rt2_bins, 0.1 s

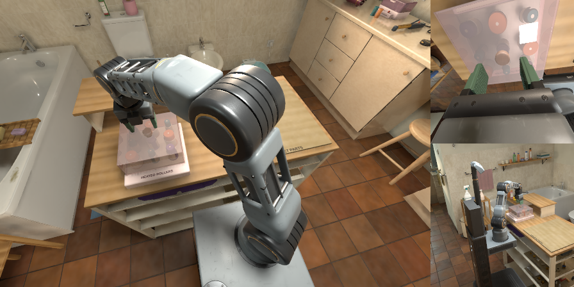R 438 303 179, 10 1 -99, 4 -100 0, 62. Base. Camera 11 152 620, 56 -12 -82, -20 -98 0

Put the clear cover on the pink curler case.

0 118 128 137 128 128 128 87 128 128 128
